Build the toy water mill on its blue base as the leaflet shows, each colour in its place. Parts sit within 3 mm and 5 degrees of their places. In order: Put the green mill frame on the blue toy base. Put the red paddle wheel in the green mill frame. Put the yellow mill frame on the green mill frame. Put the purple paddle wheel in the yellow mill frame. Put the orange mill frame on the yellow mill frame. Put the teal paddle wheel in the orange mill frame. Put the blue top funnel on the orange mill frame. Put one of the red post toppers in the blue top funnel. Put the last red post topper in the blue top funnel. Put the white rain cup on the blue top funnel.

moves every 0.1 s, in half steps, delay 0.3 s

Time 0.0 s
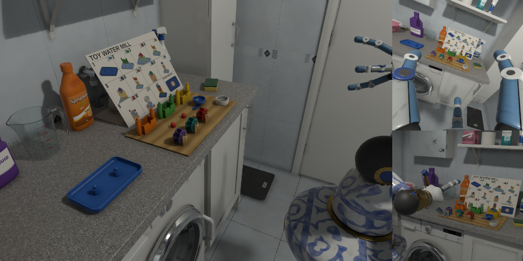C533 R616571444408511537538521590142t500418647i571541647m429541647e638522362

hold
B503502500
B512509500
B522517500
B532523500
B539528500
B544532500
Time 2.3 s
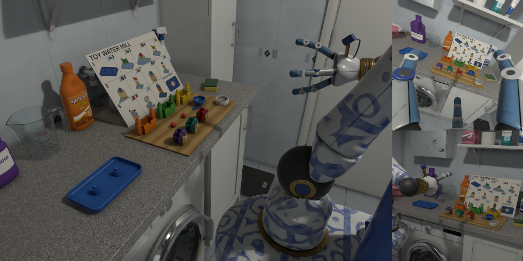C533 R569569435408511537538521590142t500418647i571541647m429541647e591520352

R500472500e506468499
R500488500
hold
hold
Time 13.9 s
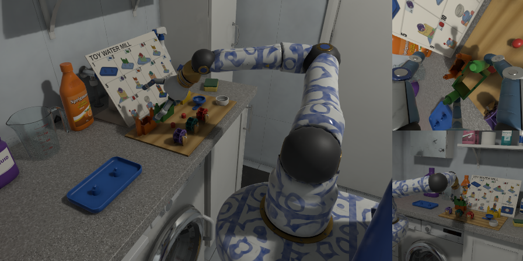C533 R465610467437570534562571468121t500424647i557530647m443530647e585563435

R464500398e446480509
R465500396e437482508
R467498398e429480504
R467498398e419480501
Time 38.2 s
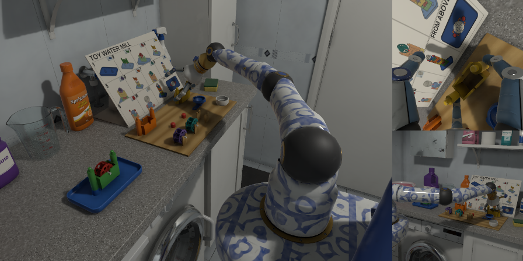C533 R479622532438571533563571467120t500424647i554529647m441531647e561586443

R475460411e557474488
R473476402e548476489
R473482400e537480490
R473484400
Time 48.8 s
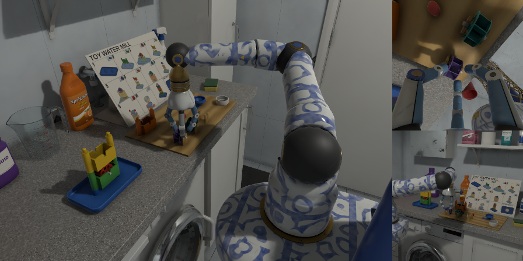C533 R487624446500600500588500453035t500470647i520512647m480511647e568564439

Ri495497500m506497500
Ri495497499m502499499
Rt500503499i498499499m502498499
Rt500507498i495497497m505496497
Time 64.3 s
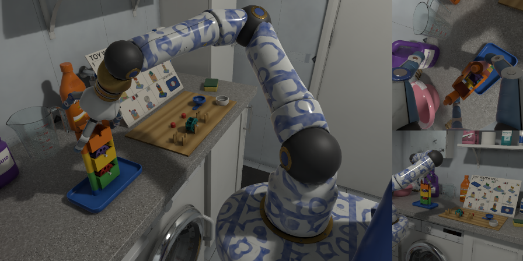C533 R430591400443577529569564465126t500424647i560532648m440531648e533538425

hold
Ri501501499
hold
hold
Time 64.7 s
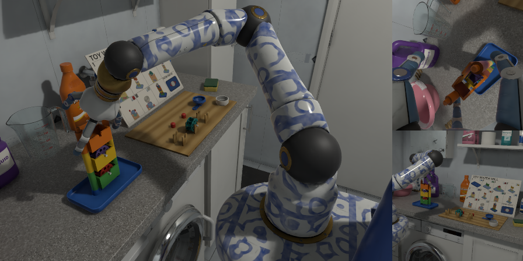C533 R430591400443577529569564465137t500424647i567538648m433537647e533538425

R508488496t500503500i498499500m502500500
R523476492t500509500i493496500m507497500
R548472493496500492500t500511500i490494500m509495500
R570478503494500485500t500509500i490495500m509495500e550496510
R578494529490500483500t500506500i491495500m509495500e563514522
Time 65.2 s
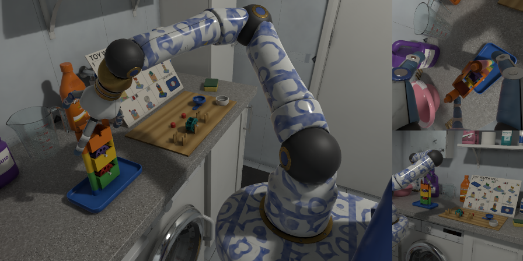C533 R431590399443577529569564465136t500426647i566538647m433538647e534538425

R576512555489500482500t500504500i490495500m509495499e568526529
R570522573490500480500t500504500i491494500m509495500e564534528
R566526579490500480500t500506500i491494500m509495500e559536524
R563528580490502480500t500507500i490494500m510494500e553534520
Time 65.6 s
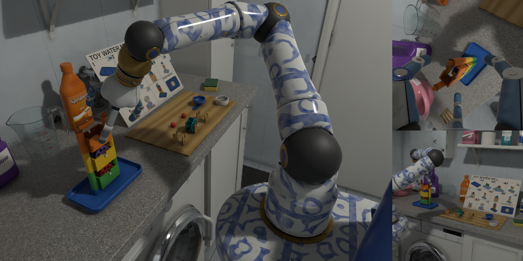C533 R447587403451583525574555462110t500437647i554531647m445532647e545537427

R560528580490502480500t500508500i490495500m510494500e544532515
R557530580490500480500t500508500i490494500m510494500e539530512
R556530582490500480500t500508500i490494500m510494500e534528508
R557528580492502481500t500507500i495497500m505497500e527526508
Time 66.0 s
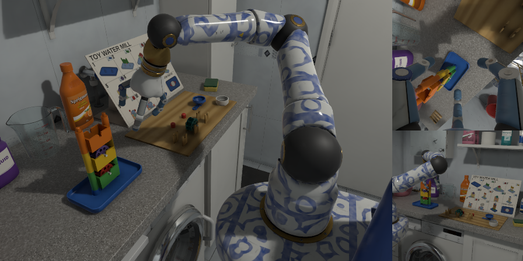C533 R461593420463591519581541458088t500444647i543524647m457525647e559545433

R557528580492502481500t500511500i496498500m505497500e522524507
R559530582493500480500t500505500m502499500e518520506
R557530580493500480500t500508498i487493496m513493496e511518506
R555528579492502481500t500502500i499500500m501499500e506516505
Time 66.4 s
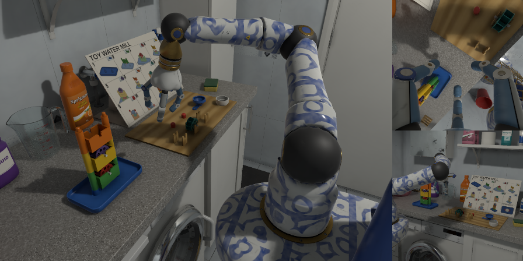C533 R474600438477597511586526455067t500454647i533519647m466520647e567552435

R552528574492502481500t500505499i496498499m504497499e502514504
R545524564495500484500t500502500i505503501m495503501e496512505
R536518552497500488500
R524512535499502492500t500501501
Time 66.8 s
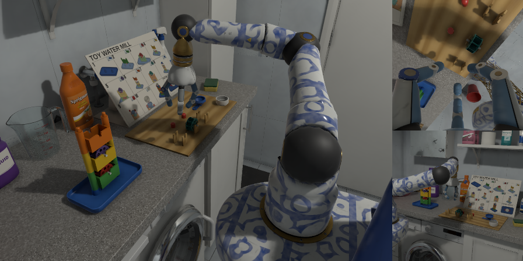C533 R487606456491600504588510454052t500462646i527516646m472516646e571557437

R514506521499502494500
R506502509
hold
hold
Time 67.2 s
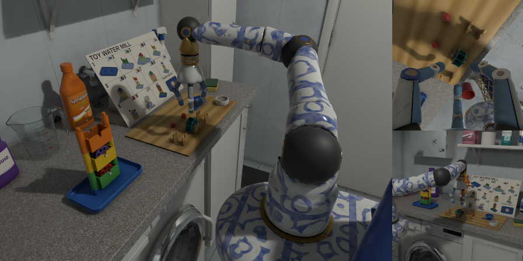C533 R495610465499600500588501453056t500464646i530518646m469518646e570559438

hold
R500500500
hold
hold
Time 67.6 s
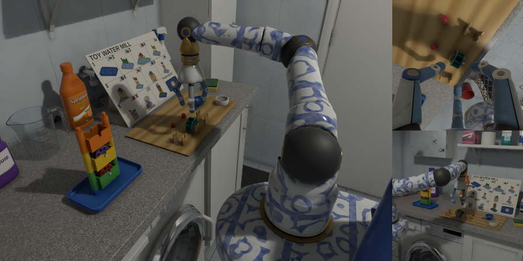C533 R495610466500600500588500453056t500464647i531518646m469518646e570559438

R504508498
R508520496
R509536494
R512546494
R508542496
R504534498e504522505
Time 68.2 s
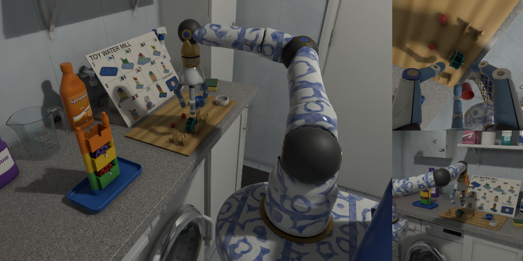C533 R496612466500600500588500453056t500464647i531518646m469518646e571560438

R500524500
R500516500
hold
hold
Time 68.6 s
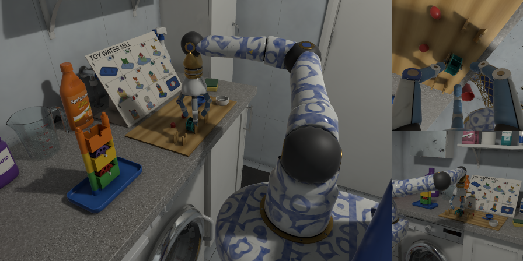C533 R497621465500600500588500453056t500464647i531518646m469518646e573564438

R500500500
hold
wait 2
Rt500505500i496498501m504498501
hold
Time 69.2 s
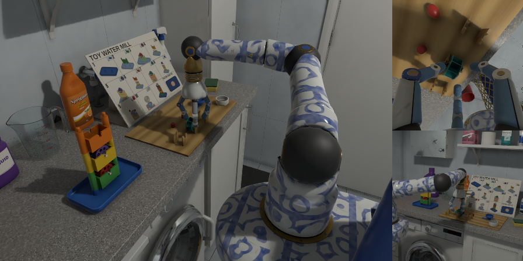C533 R497624465500600500588500453056t500464647i531518646m469518646e574565439

Rt500506500i496497500m504498500
Rt500506500i495497500m505497500
Rt500506500i495497500m505497500
Rt500500499i495497500m505497500
Ri495497500m505497500
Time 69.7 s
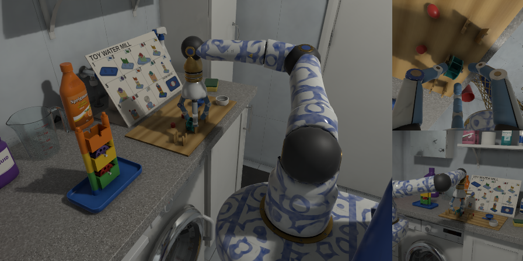C533 R497624465500600500588500453046t500470647i527516647m472516647e574565439

Ri495497500m505497500
Ri495497500m505497500
Rt500499501i495497500m505497500
Ri495497500m505497500
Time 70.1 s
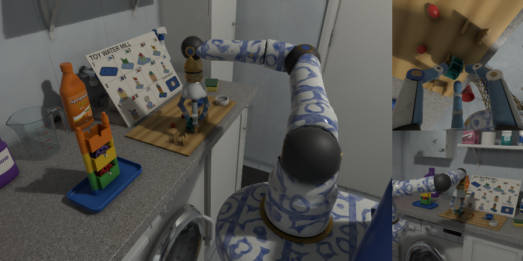C533 R497624465500600500588500453037t500471646i521512647m478513647e574565439

Ri495497499m505497499
Ri495497500m505497500
Ri495497500m505497500
Ri499500500m504497500
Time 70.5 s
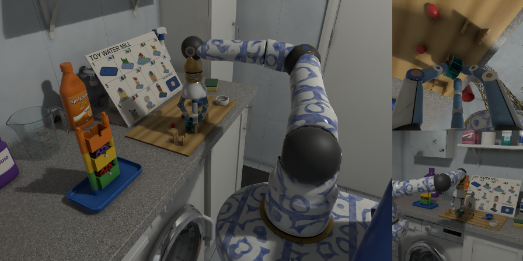C533 R497624465500600500588500453029t500469647i515509647m484509647e574565439

Rm505497499
Rt500503499i497498499m502499499
Rt500507498i493495497m505497497
Rt500510496i489493494m509494494
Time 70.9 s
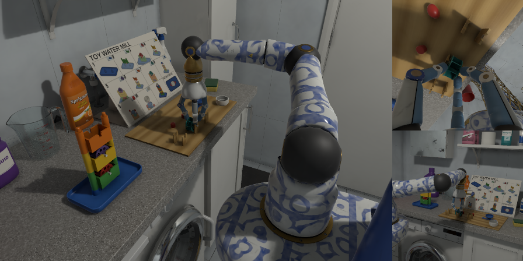C533 R497624465500600500588500453023t500469647i512507647m489507647e574565439

Rt500511496i489493493m510493493
Ri492493495m508493495
Ri494494496m506493496
hold
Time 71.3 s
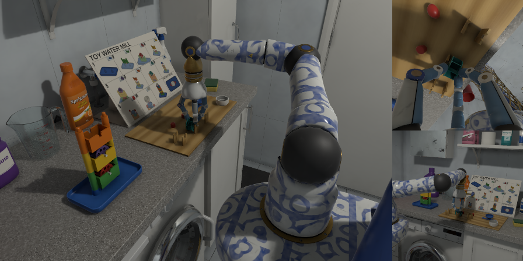C533 R497624465500600500588500453016t500470647i507506645m493506645e574565439

hold
R500482500i495493496
R498462499
R492436491
R480416483e478460493
R465414466i495493496m505492496e465460494
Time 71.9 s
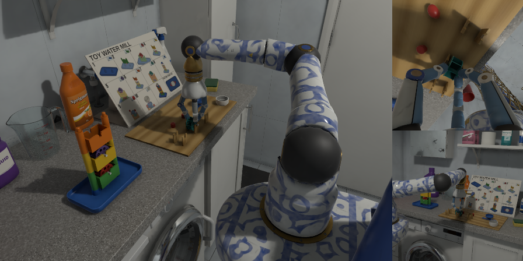C533 R497622465500600500588500453016t500470646i507506645m493506645e574565439

R450424450e455460494
R442434441e447458490
R437440438e446442479
R434444435e441442476
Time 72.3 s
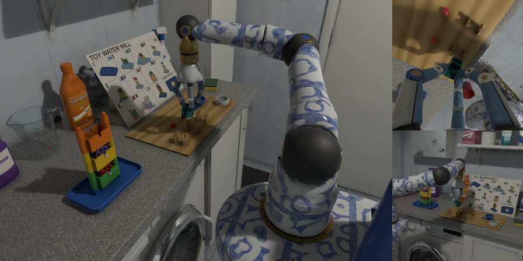C533 R493606461500600500588501453016t500470646i507505645m493506645e569556437

R433448432i496493497m504492497e438458479
R433452432e436470482
R432452434e434474481
R433452432e432472474
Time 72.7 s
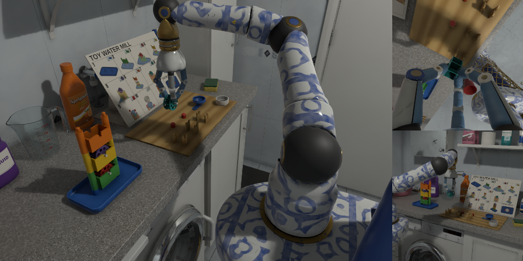C533 R479592447500600500588500453016t500470646i507505645m493505645e557545433

R433452432e434460458
R432452431e432462454
R432452431
R432456431t500511496i497492497
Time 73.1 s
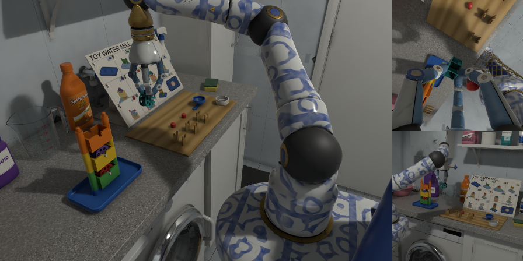C533 R464582432500600500588500453016t500470647i507505645m493505645e542538428

R430462430
R430472427
R432484431502498501500
R445506444e450498457
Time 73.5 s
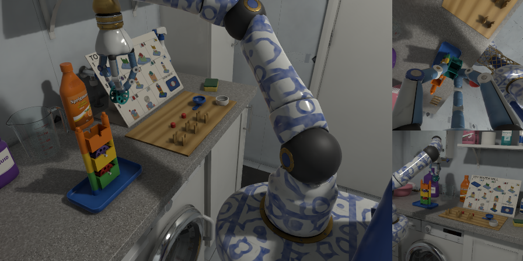C533 R449571416501600500588499453016t500470647i507505645m493505645e526532417

R462528461i497493497m502492496
R482530481
R492524494
R498512499
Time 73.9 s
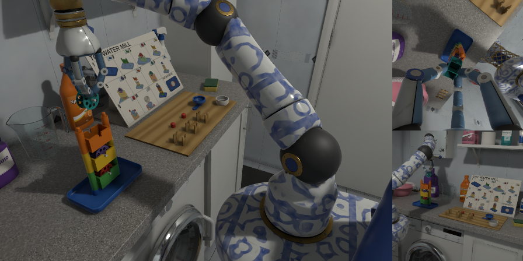C533 R435568402501600500589499454016t500470647i507505645m493505645e511532407

hold
hold
hold
hold
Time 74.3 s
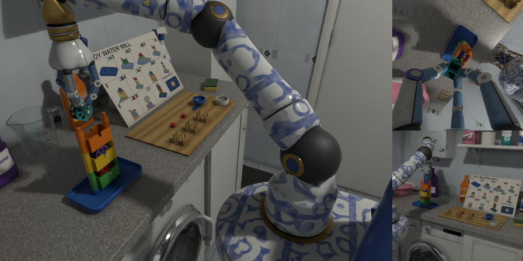C533 R432573399500600500589500454016t500469647i507504645m493505645e509533406

R514508495500502503500
R524520491501504506500t500512496i499493497m503493497
R528528493502504507500
R523538492501504506500
R514540495
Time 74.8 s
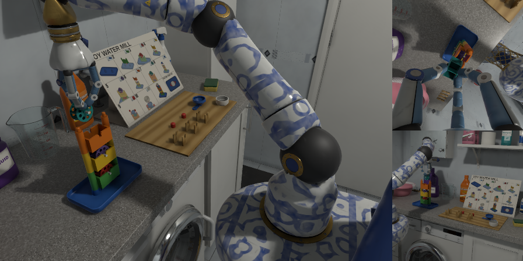C533 R433574398499600500589501453016t500469647i507504645m493505645e511532408

R506538499
R500534500
R500526500
R500518500
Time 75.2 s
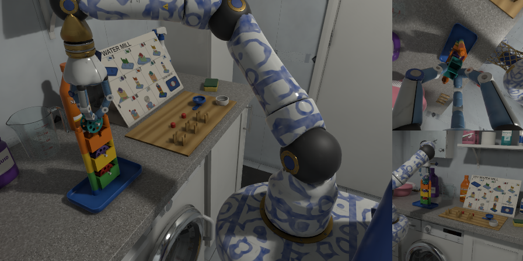C533 R438582397495600502587505451016t500469647i507504645m493505645e519531412

R500514500
R500508500
hold
hold
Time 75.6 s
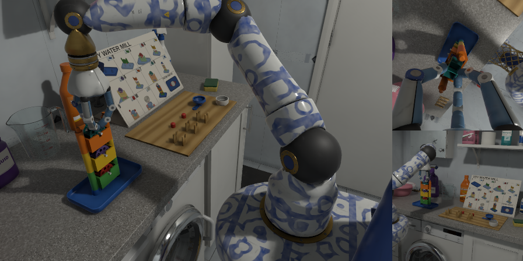C533 R438588397496600501587504451016t500469647i507504645m493505645e519532414

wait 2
Rt500506498i499496499m501497499
R500498500t500500499i499500500m501500500
Rt500499500i501500500m499500500
R500496500t500499500i502501500m498501500
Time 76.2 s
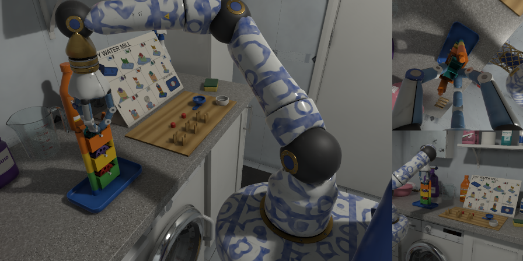C533 R438590397496600501587504451016t500469647i507504645m493505645e519533414

Rt500499500i503501500m497501500
R501494498t500498500i503501500m497501500
R500482500t500492500i513507501m487506501
R502468504t500487500i521512501m479512501
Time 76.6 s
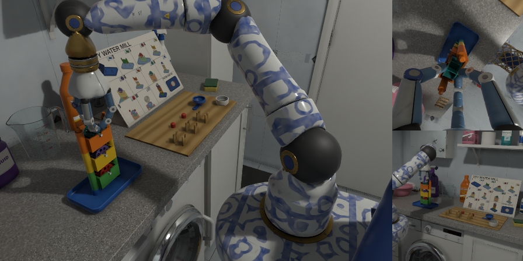C533 R438589397496600501587504451020t500467647i508506645m492506645e519532414

R513456520502500504500t500484500i524514501m476514501
R526452539505500506500t500483500i522513501m477513501
R542474564507500510500i516509501m484509501e564488521
R551504578508500513500t500495500i509505500m491505500e581498536
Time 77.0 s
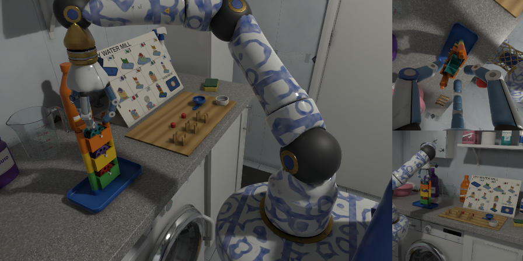C533 R438584398495600501587505451049t500457647i523514646m477513646e519531413

R555520586508500513500t500501500m496502500
R555526586506498512500t500503500
R553528585506498512500t500504500
R555528586508500513500t500504500i501500500
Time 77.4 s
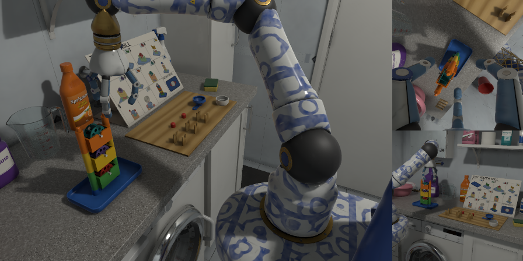C533 R447581413486599507586515452086t500443647i542524647m458524647e533528417

R556528585508500513500t500504500e582524524
R555528584508500513500e579530522
R553528585508500513500e575532517
R553528585509500512500e572534511
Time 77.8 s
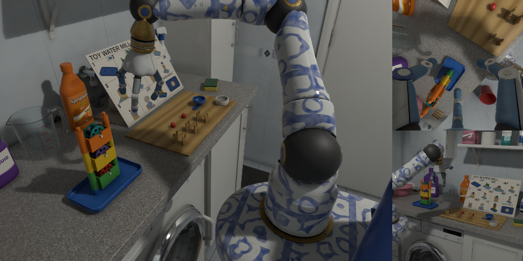C533 R459587432476596512584527454084t500448647i542524647m458524647e552531423

R555528584509500512500e568536509
R553528582508500513500
R553530585508500513500
R553530585508500513500
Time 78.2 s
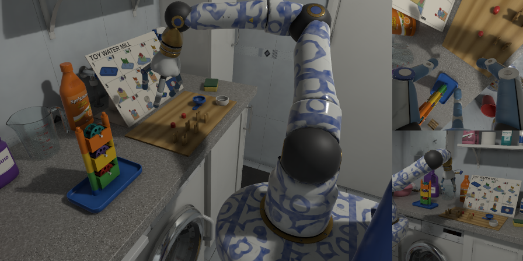C533 R471593451467593517582538456083t500450647i543524647m458524647e569538427

R553528585509500514500
R555528584509500514500
R555530584508500513500e548558503
R552530584508500513500e539562504
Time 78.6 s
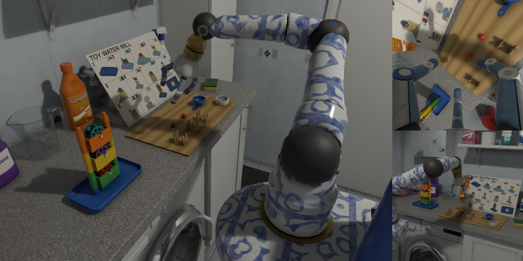C533 R482599470457588522577548459083t500450647i543524647m458524647e583548429

R553530585508502513500e532560504
R553528582509502514500
R551528581510500513500
R550528580509500512500
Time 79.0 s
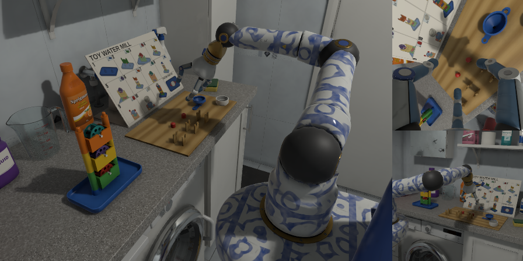C533 R494605489448581526572558462083t500450647i543524647m458524647e594560430

R542524567507500510500
R533520552506500509500
R522512537504502505500
R512506521503502502500
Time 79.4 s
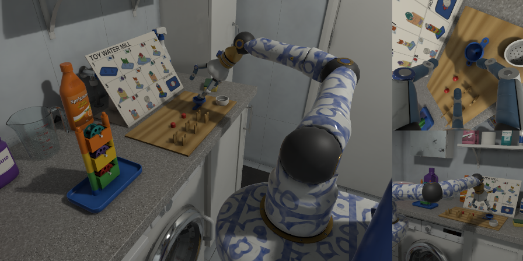C533 R505611507440574531566567466083t500450647i543524647m458524647e598573430

R506502509
hold
hold
hold
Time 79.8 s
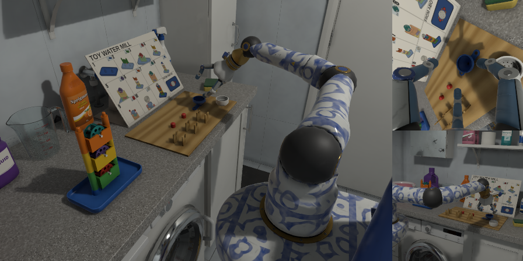C533 R509613514437571533563571467083t500450647i543524647m458524647e598579431

hold
R492508504
R484520508
R474532515
R467540520
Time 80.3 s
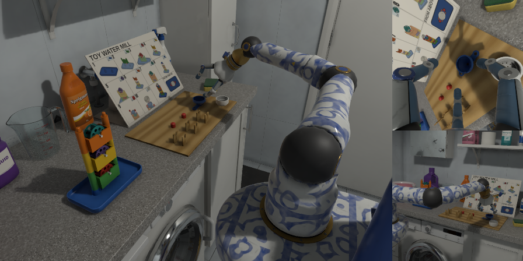C533 R510613515438571533563571467083t500450647i543524647m458524647e598579431

R468538519
R475528514
R482520507
R486512505
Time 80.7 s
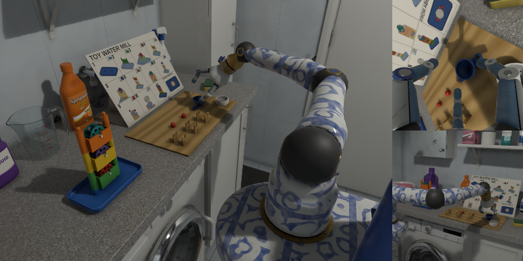C533 R504620518437571533563571467083t500450647i543524647m458524647e593582434

R495506504
hold
hold
hold
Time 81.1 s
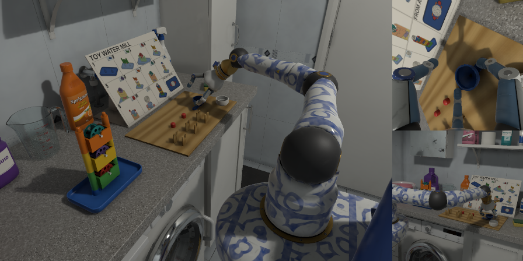C533 R500625520437571533563571467083t500450647i543524647m458524647e589584436

hold
Ri486492500m514492500
hold
Ri486492500m514492500
Ri487493499m514492499
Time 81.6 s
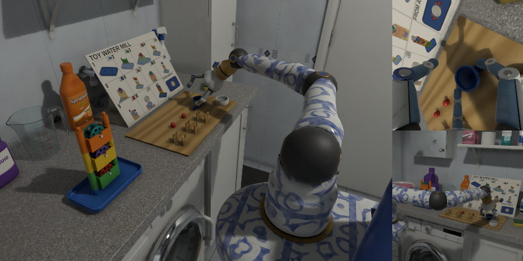C533 R500625520438571533563571467083t500450647i543524647m458524647e589585436

Ri485494499m515494498
Ri484496498
Ri484498498m514498498
hold
